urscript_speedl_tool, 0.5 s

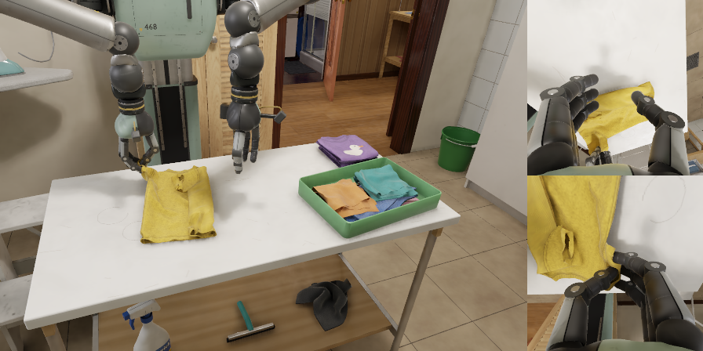R -308 491 867, 0 100 1, -92 0 -39, 0, tips 0 -5 143, 23 4 145, 0 13 148, -23 3 144. L -39 434 795, -3 100 -8, -15 -8 -99, 48, tips 0 34 145, 23 -32 147, 0 -33 147, -23 -32 147. Base. Camera 1374, 2 51 86, 100 -3 0

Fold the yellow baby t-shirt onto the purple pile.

speedl(in_tool([0.007, -0.068, -0.011, 0.00, 0.00, 0.28]), a=5) # right
rq_move(255) # right
set_thumb([0.000, 0.000, 0.000]) # right
set_index([0.000, -0.003, -0.002]) # right
set_middle([0.000, -0.003, -0.001]) # right
set_ring([0.000, -0.003, 0.001]) # right
speedl(in_tool([0.001, 0.000, 0.000, 0.00, 0.00, 0.00]), a=5) # left
rq_move(156) # left
set_thumb([0.000, 0.000, 0.000]) # left
set_index([0.000, 0.000, 0.000]) # left
set_middle([0.000, 0.000, 0.000]) # left
set_ring([0.000, 0.000, 0.000]) # left
set_base([0.000, 0.000, 0.000])
